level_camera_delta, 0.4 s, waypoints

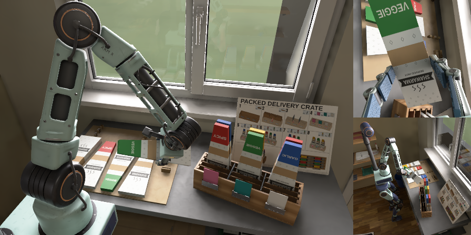R -63 613 724, -29 73 62, 1 -65 76, 75. Base. Camera 846, 0 55 84, 100 1 0

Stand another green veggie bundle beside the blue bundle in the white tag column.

R580468456511542529497 B500500500
